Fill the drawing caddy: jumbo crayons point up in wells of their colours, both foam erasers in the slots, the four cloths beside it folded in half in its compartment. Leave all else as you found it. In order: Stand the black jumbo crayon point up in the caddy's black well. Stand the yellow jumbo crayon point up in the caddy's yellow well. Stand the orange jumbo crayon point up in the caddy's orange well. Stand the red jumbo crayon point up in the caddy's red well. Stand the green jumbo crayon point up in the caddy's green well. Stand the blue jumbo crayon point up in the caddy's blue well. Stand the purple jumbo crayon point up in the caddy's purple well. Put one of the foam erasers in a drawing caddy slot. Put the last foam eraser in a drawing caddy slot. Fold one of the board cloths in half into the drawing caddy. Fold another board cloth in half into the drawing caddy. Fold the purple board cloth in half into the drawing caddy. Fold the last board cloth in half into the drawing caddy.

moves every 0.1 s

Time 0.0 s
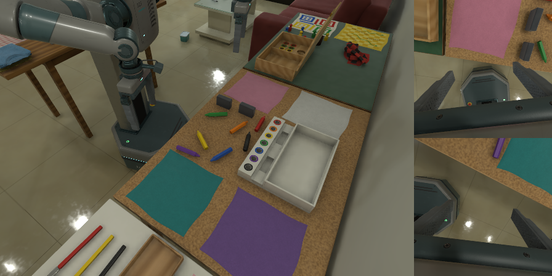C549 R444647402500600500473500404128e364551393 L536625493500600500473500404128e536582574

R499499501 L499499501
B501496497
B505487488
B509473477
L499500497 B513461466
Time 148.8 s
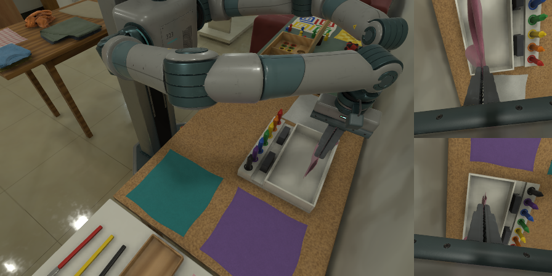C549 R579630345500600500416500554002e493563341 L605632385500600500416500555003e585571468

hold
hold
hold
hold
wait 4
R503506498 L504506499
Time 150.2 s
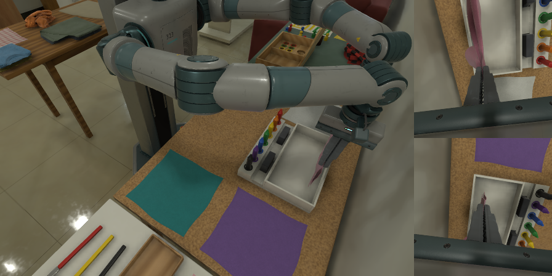C549 R584637342500600501416499554002e498569343 L610640382499600500416499555003e584576463

R509519494499501499500 L509519495
R506519496 L506520497500501499500
R503519498 L503519499
R500518500 L501518501
R497517502 L499516502
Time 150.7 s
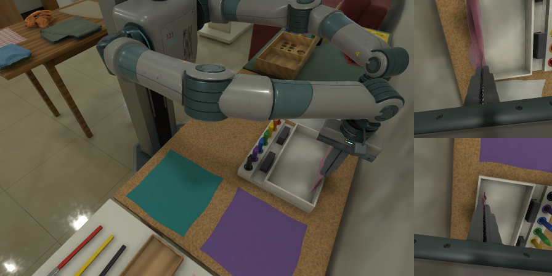C549 R587646340500600500417500555002e501574343 L613648380500600500417500555003e583581460

R495516504 L497515504
R492513506e499504497 L494512506
R489512507 L490511508
R486511509 L487510510
R484511511 L485511511500500499500
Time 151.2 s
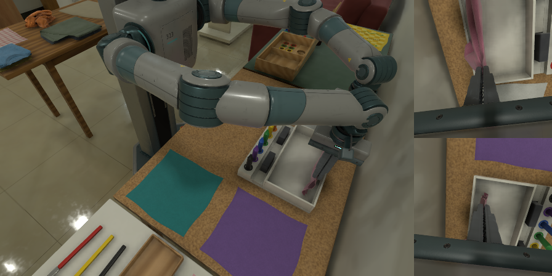C549 R584652342501600500417501555002e498575341 L610654382501600500417500555003e586584464

R483512511499500499500 L485511511499500499500
R483513511499500498500 L484512511499500498500
R482514511498500498500 L484513512498500498500
R482514512498500497500 L484514512498500497500
R483515512498500497500 L485514511498500497500
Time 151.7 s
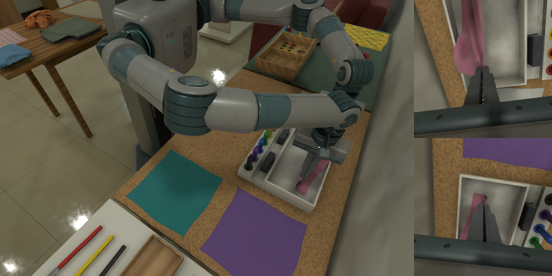C549 R577658347503600498417504555002e491575335 L604660386504600498417504555003e590584472

R483515511498500496500 L485514511498499497500
R484516511498500496500 L485514510498499497500
R484516510497500496500 L486515511497500496500
R484516510497500496500 L486514510497500496500
R485515510497500496500 L487514510497500496500
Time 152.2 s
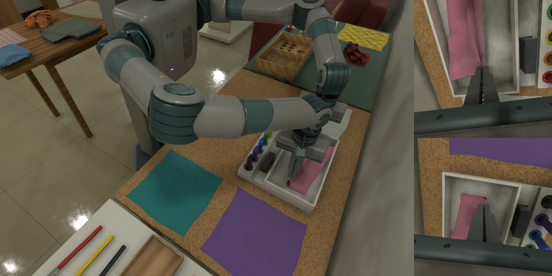C549 R570666351509599494417511555002e485577331 L598666390509599494417511555003e593586478

R487514509498500497500 L488513509498500496500e503503506
R488513508498500497500 L489512508498500497500e502501504
R490512506498500498500 L491510506498500497500
R491511506498500498500 L493510506
R493509505 L495509505
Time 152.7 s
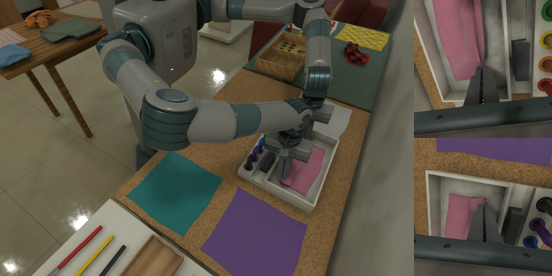C549 R566672354514599491418516554002e482578329 L594672392514599491418516554003e594586481

R495508504499500499500 L496508505500500499500
R496505502
hold
L499500501
hold
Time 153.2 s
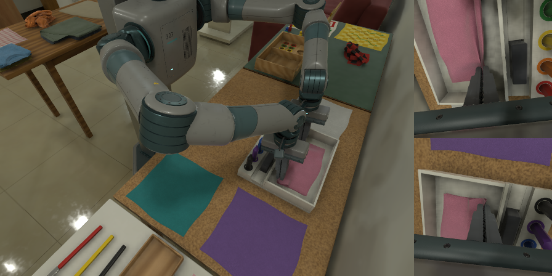C549 R564674354515598491418517554002e481579328 L593674393514599491418517555003e595587481

hold
hold
R498499501500500500515 L498498503500500500514
R498498502500500500513 L496498504500500500512
R498497502 L496497504
R498496502e502496502 L496496502
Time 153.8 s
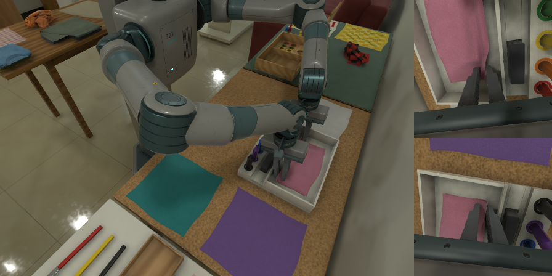C549 R564674355515599491418517554015e481579328 L592674394514599491418517555015e595587482

R498494502 L498493502
R498491502 L498491502
R498487503 L497487502
R497483503 L496484503
R496479504 L495480503
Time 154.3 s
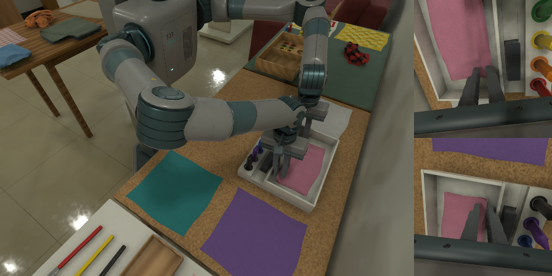C549 R563670355515599491418517554015e480576328 L591670394514599491418517555015e595584482

R495475503 L495475504
R495465503502500504500 L495465503502500504500
R495456503505500508500 L495455504505500508500
R496449504507500511500 L496449503507500511500
R496449504508500512500 L496449503508500511500
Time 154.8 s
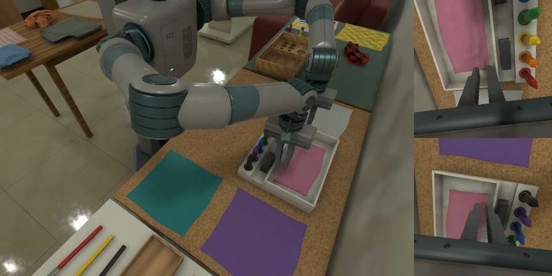C549 R561655356508600495417509555015e479569329 L589655395508600495417509555015e594577483

R497463504 L496464502505500508500
R498480503 L497480502
L498494502501500502500
R499498502500500501500
R500499501 L500499501
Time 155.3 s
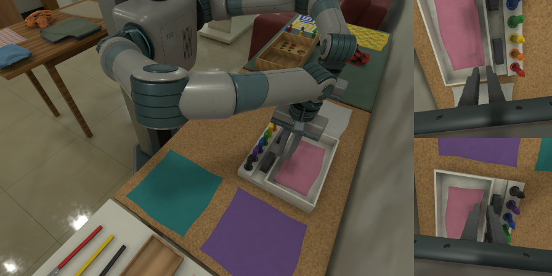C549 R561646357500600500417500555015e480566331 L588646396500600500417500555015e592574481

hold
hold
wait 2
L500500503
hold
hold
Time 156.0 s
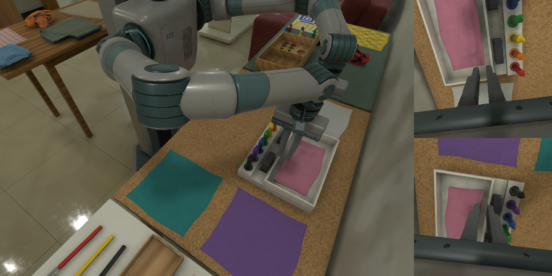C549 R561646357500600500417500555015e480566331 L589646396500600500417500555015e592574481

hold
L500499501
R500499501
hold
R504499506500500500503e508498505 L504499506500500500503
R510499515 L511499514
R520499527500501500508 L521499527500500500509
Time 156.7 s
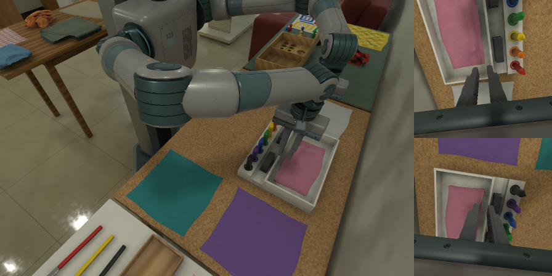C549 R562646358500600500417500555018e482565332 L590646397500600500417500555018e593574483

R530499540 L530499538500501500500
R536499547500501500505 L537499546500501500506
R539499551 L540499550500502500500
R540499551499502499506 L541499551500502500506
R540499551e545502542 L540499550
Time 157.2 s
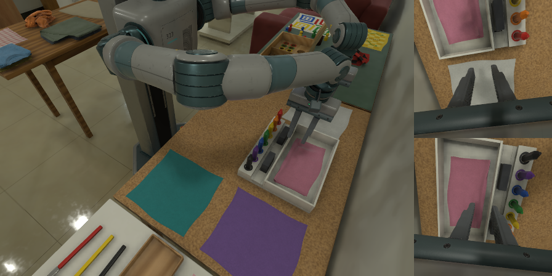C549 R577646377499600500417499556036e499566345 L605646416500600500418500557036e599575501

R539500551500502499506e544504544 L540500549500501499506e507503542
R539501551 L540501549500501499500
R538505550500501499503 L539504549500501500503
R537511548500501499500 L539511548501501500500
R536519546 L537519546501501500500
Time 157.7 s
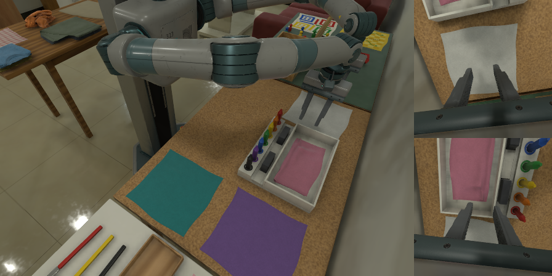C549 R594648398499600500419500558045e516568364 L622648437500600500419500558045e601577520

R534527544500501499500 L535527543
R531532540500501499500 L532532540500501499500
R528533536 L528532536
R523529530 L524529530
R518523524 L518522523
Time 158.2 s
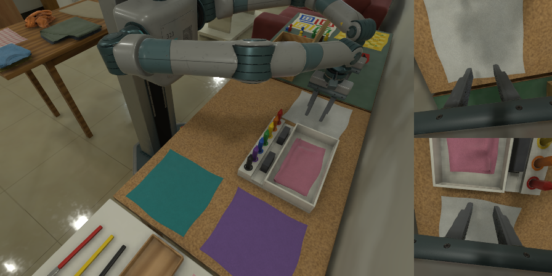C549 R607661415499600500419500559045e529580384 L636661454500600500419500559045e602585532

R511515516 L512515516
R505508508 L506507508
hold
hold
hold
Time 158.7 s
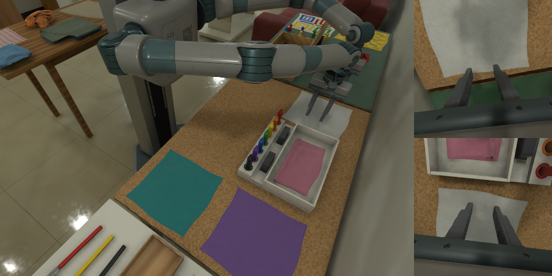C549 R610665420500600500419500559045e531584389 L639665458500600500420500559045e601588534

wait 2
L498499500
R498498499 L497498499
hold
L498498499
hold
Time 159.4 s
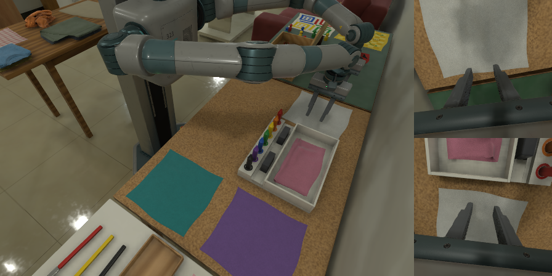C549 R610665419500600500420500559045e531584389 L639665458500600500419500559045e601588534

hold
R498511500 L499511500
R498523500 L499523500e502510493
R498531500 L499531500
R499529500 L499529499
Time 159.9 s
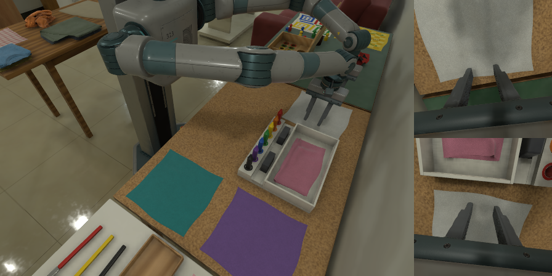C549 R610672419500600500419500559045e532588389 L639672457500600500419500559045e602590533

R499523500 L498522500
R498516500 L498516500
R498510499 L498510500
R499507500 L498509501
L498508501501501501500
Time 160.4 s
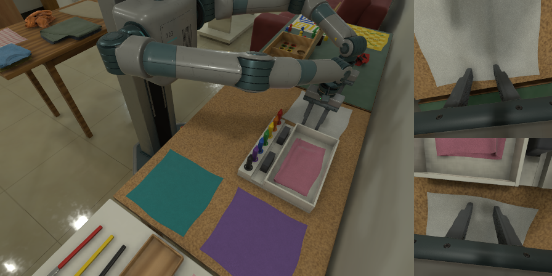C549 R610679419500600500420500559045e532592389 L639677457501600499419501559045e602593533

hold
hold
R499500500500500500496 L496506501501500501495
hold
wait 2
L497505502
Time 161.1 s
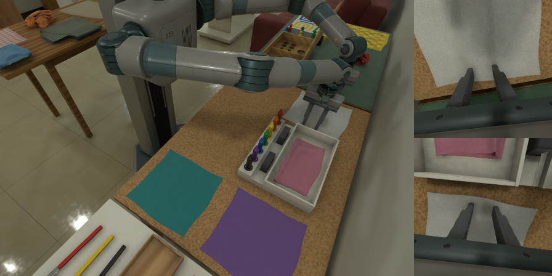C549 R610679419500600500420500559041e532593390 L640677457501600500420501559040e602593532

hold
hold
hold
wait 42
R500501500500500500495 L497506501501500501496
hold
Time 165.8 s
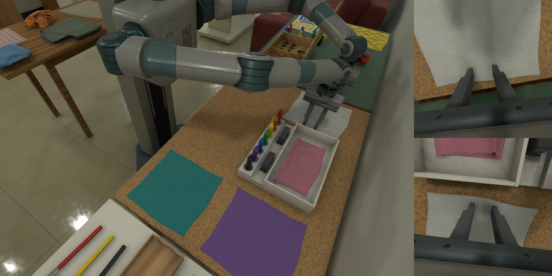C549 R610679419500600500420500559036e532593390 L640677457501600500419501559036e602593532

hold
hold
R500501500500500500496 L497506501501501500495
hold
hold
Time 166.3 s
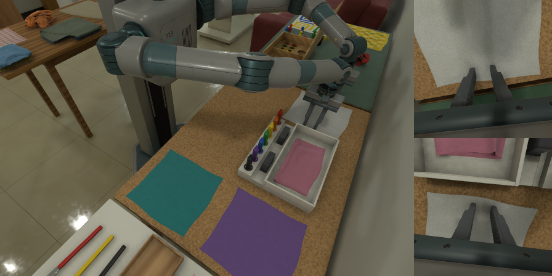C549 R610679419500600500420500559032e532593390 L640677457501600500420501560031e602593532

R500501499500500500497
hold
hold
hold
R500501499500501499497 L496506502500500501496
hold
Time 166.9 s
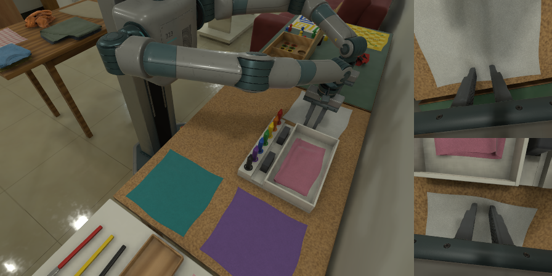C549 R610679419500600500420500559027e532593390 L640677457501600500420501560027e602593532

hold
R500501499500500500500 L497506503501500501500
R500501499500500500496 L498506503501500501495
hold
hold
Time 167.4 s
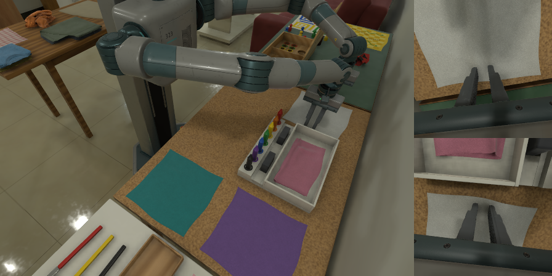C549 R610679419500600500420500560023e532593390 L639677457501600499420502560022e602593532

R500501499500500500495 L497506503501500501496
hold
R500501500500500500496 L497507503501500501495
hold
R499501500500500500497
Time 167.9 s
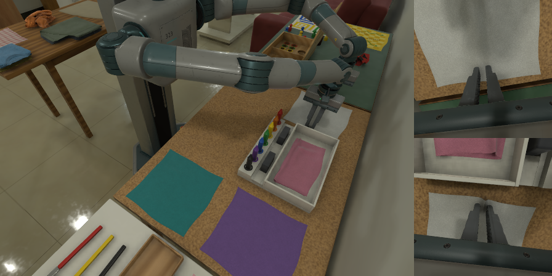C549 R610679419500600500420500560014e532593390 L639677457501600499420501560013e602593532

hold
R500501500500500500495 L497506503501500501495
hold
R500501500500500500497 L497506503501500501497
hold
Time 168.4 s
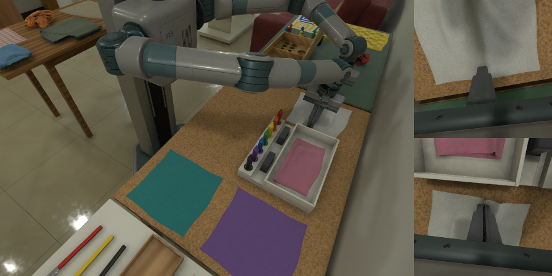C549 R610679419500600500420500560003e532593390 L639677457501600499420501560000e602593532

R500501500500500500497
hold
hold
L497500503
L497493503501500501526
L498488503
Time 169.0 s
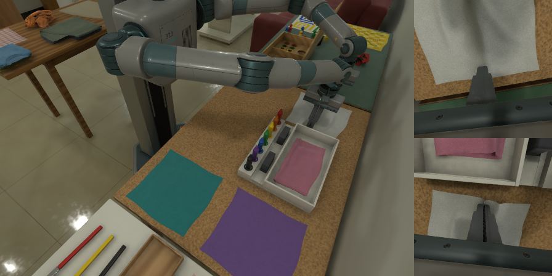C549 R610679419500600500420499560002e532593390 L639677457501600500420501560000e602593533

L499486502501500500540
L499487501500500500540
L498489499500500500540
R498501499500500499500 L498494499500500500540
L499497500500500500511
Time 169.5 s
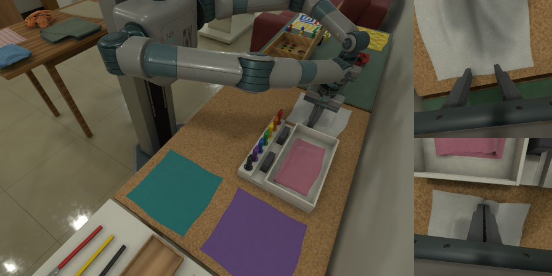C549 R610679419500600500420500560002e532593390 L639672458500600500420500560049e602591533

hold
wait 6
L499500499
hold
hold
hold
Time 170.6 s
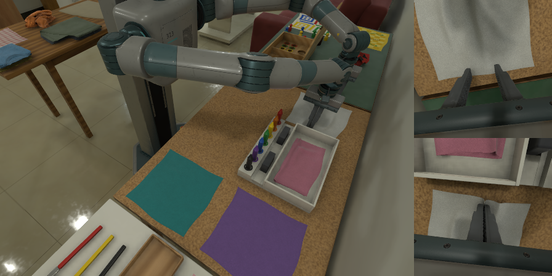C549 R610679419500600500420500560002e532592389 L639672457500600500420500560050e602591533

L496506497500500500497
L495511495
L495514495
L497512497
L498510499
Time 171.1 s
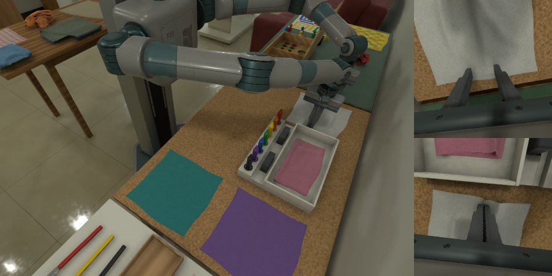C549 R610679419500600500420500560002e532592389 L638676456500600500420501559047e602593532

L498509500
L497509501
L497509501
hold
hold
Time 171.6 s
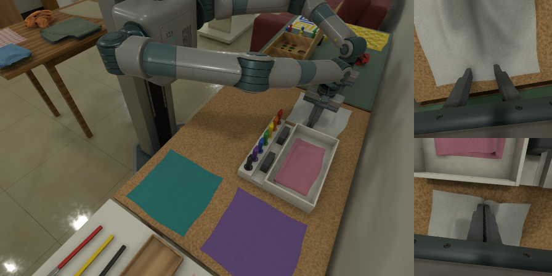C549 R610679419500600500420500560002e532593389 L639677456501600499420501559047e602594532

hold
Le500500497
Le500491494
Le500483491
Le499477490
Le499474487
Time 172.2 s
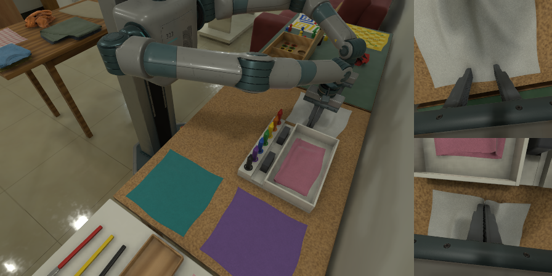C549 R610679419500600500420500560002e532593389 L638679456500600500420500560047e602589530

Le498474487
Le498475484
Le497475483
Le496475483
Le496477481
